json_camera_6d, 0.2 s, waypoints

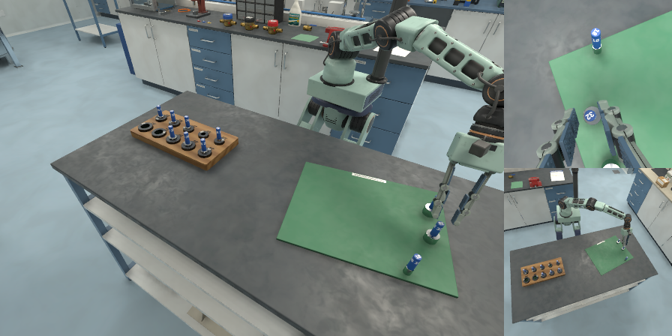R 463 104 647, -20 92 33, -87 -32 37, 30. Base. Camera 617, -1 -76 -65
{"arm": {"position": [0.463, 0.104, 0.647], "rotation": [-0.443, 0.213, -0.871, -0.874, -0.318, 0.367], "gripper": 0.030}, "base": [0.000, 0.000, 0.000]}

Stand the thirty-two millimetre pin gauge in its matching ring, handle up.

{"arm": {"position": [0.463, 0.112, 0.654], "rotation": [-0.444, 0.213, -0.870, -0.874, -0.317, 0.368], "gripper": 0.030}, "base": [0.000, 0.000, 0.000]}
